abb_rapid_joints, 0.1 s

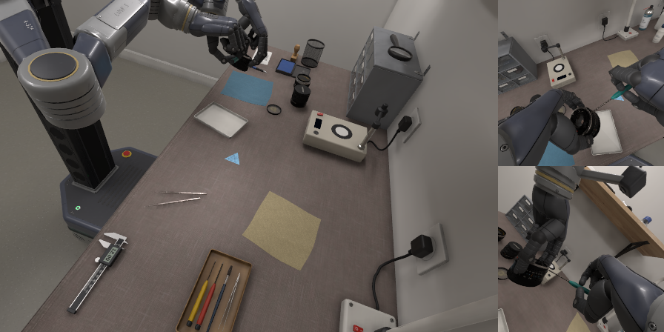R joints 23 84 -84 116 18 -83 68, 516 11 255, 57 3 -82, 77 33 55, 0, tips 18 35 107, 19 54 108, 7 45 64, -10 43 57, -22 42 52. L joints 35 69 -50 100 63 -101 56, 496 107 220, -23 -36 -91, -97 0 25, 55, tips 14 -14 124, 24 -83 125, 6 -84 125, -10 -43 55, -22 -42 51. Torso joints 533. Camera 685 -605 596, -8 65 -75, 94 30 16
T_ROB_R: MoveAbsJ [22.5,84.3,-83.5,116.2,17.9,-82.8,68.4], vmax, fine, tool0;
T_ROB_R: g_MoveTo 0.0;
T_ROB_R: Set_thumb [17.8,35.4,106.9];
T_ROB_R: Set_index [18.8,53.6,108.4];
T_ROB_R: Set_middle [6.6,44.6,63.8];
T_ROB_R: Set_ring [-9.7,43.0,57.2];
T_ROB_R: Set_little [-22.1,41.9,51.8];
T_ROB_L: MoveAbsJ [34.6,68.7,-50.5,99.5,62.9,-101.3,55.8], vmax, fine, tool0;
T_ROB_L: g_MoveTo 54.8;
T_ROB_L: Set_thumb [14.3,-13.5,124.4];
T_ROB_L: Set_index [23.7,-82.8,125.2];
T_ROB_L: Set_middle [5.5,-83.8,125.2];
T_ROB_L: Set_ring [-10.0,-43.3,55.4];
T_ROB_L: Set_little [-21.9,-41.8,50.7];
Set_torso [533.1];

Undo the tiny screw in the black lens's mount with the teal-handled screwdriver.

T_ROB_R: MoveAbsJ [26.0,81.0,-90.7,119.5,2.8,-77.5,72.1], vmax, fine, tool0;
T_ROB_R: Set_thumb [18.4,40.2,104.9];
T_ROB_R: Set_index [19.8,48.2,104.9];
T_ROB_R: Set_middle [6.5,44.7,63.6];
T_ROB_R: Set_ring [-9.8,43.0,57.2];
T_ROB_R: Set_little [-21.8,41.9,51.9];
T_ROB_L: MoveAbsJ [34.8,68.2,-50.8,99.7,62.6,-100.9,55.6], vmax, fine, tool0;
T_ROB_L: g_MoveTo 39.7;
T_ROB_L: Set_thumb [17.8,-55.4,111.5];
T_ROB_L: Set_index [21.5,-61.9,122.1];
T_ROB_L: Set_middle [5.8,-62.6,119.5];
T_ROB_L: Set_ring [-10.2,-43.6,55.2];
T_ROB_L: Set_little [-21.5,-41.8,50.7];
Set_torso [536.7];
